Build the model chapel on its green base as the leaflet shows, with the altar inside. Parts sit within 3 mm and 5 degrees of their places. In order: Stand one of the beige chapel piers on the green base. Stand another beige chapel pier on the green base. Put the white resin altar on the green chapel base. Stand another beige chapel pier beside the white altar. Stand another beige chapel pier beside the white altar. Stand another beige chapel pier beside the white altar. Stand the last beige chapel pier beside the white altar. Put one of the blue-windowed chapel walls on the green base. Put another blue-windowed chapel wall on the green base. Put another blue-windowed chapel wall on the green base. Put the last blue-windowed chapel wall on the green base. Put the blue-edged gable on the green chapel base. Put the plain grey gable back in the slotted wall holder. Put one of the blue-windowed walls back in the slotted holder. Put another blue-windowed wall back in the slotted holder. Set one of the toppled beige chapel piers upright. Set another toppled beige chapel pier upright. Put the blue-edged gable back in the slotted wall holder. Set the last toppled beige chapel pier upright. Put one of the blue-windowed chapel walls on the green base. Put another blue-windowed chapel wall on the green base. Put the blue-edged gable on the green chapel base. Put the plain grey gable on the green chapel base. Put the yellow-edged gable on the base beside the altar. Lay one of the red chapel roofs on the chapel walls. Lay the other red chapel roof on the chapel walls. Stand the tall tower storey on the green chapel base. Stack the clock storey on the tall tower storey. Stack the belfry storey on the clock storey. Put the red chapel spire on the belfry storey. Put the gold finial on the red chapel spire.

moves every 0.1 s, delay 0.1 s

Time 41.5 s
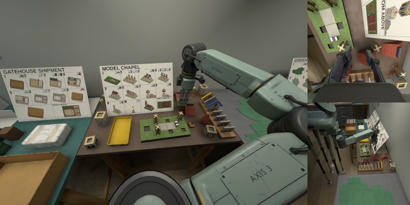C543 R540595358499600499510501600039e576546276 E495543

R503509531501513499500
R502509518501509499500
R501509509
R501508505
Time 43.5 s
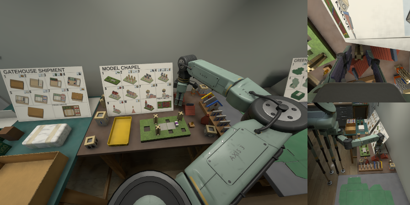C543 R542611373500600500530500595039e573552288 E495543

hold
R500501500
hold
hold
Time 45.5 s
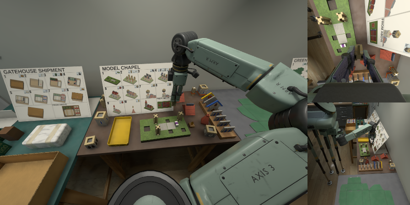C543 R527586349500600501500499600021e574540274 E495543

R483531472499489500500
R490531485499494501500
R496526495
R499519499
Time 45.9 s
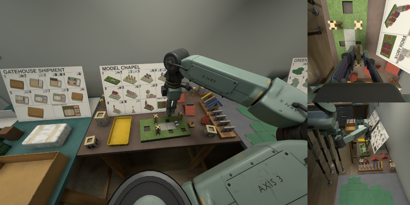C543 R521597339500600500487500599021e578544269 E495543

R500514500
R500509500
R500506500
R500504500
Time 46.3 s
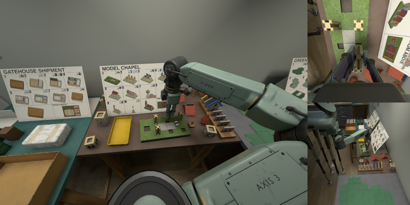C543 R521603339500600500487500599021e579547270 E495543

hold
R500501500
R500501500
hold
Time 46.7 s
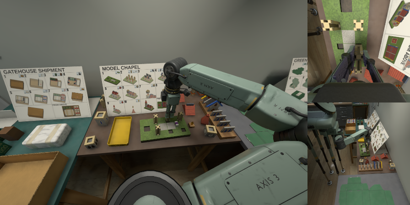C543 R521604339500600500487500599021e579547270 E495543

hold
hold
R501502500
R501504499
R501504499e502507501
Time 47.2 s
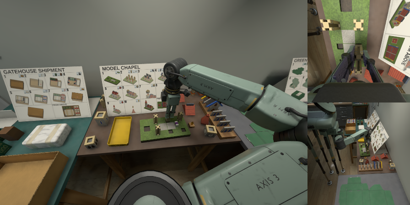C543 R521604339500600500487500599021e579547270 E495543

R500504500500499500500e502506502
R500505500
R500505500
R500506500
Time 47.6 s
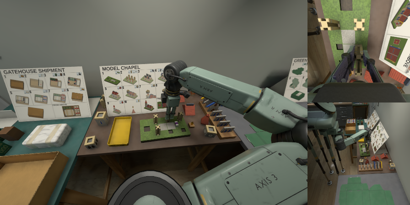C543 R521606339500600500486500599021e580550270 E495543

R500506500
hold
hold
hold
R500500500500500500510
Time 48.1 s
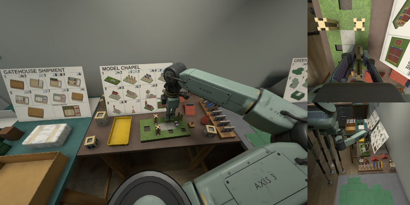C543 R521608339500600500486500599021e580550270 E495543

hold
hold
hold
hold
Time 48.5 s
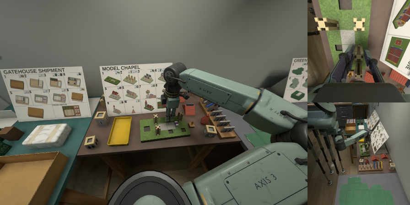C543 R521608339500600500486500599031e580550270 E495543

hold
R500497500
R500491500
R500481500
R500471500
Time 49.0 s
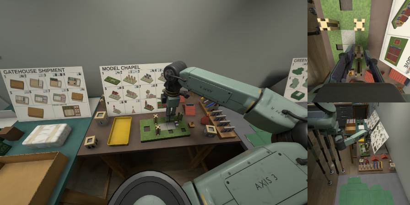C543 R521606339500600500486500599031e580550270 E495543

R494465502501497500481
R482468506502492501500
R470475510504487500500
R461483512506484500500
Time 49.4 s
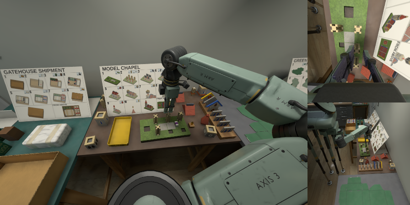C543 R516593340499600502479498598022e577544271 E495543

R457488513507482499500e487505534
R456490513507481499500e487513539
R457491514507482499500e484508536
R457491514507482499500
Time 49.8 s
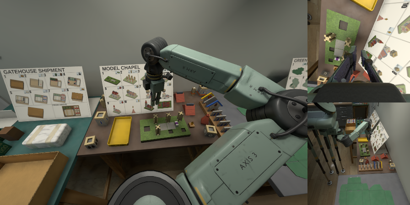C543 R499587346499599511454489588012e572545284 E495543

R456491513508481498500
R456491513508481497500
R457490513508482497500e473501531
R457490513508482497500e472508534
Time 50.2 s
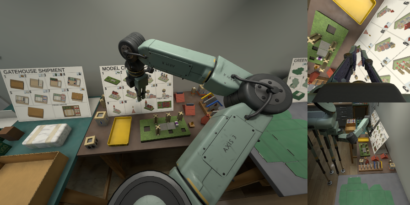C543 R481583352498598521432483572012e562542297 E495543

R457491513508482496500e470504531
R456490514508482495500
R457490513508482495500
R457490513508482495500e466493519
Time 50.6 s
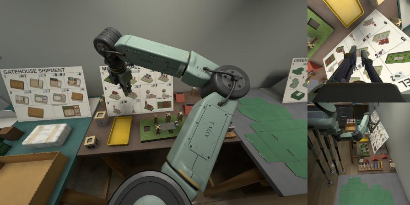C543 R463579357498595531415482550012e549543310 E495543

R457490513508483495500e464505524
R457491513508483494500e463506523
R456491514508483493500
R456490513508483493500
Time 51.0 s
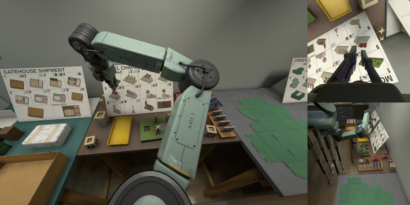C543 R445575363497592540404486525012e534543319 E495543

R458490512508484493500
R460490513508484493500e463502511
R466492511507487494500e467509512
R474495508505490495500
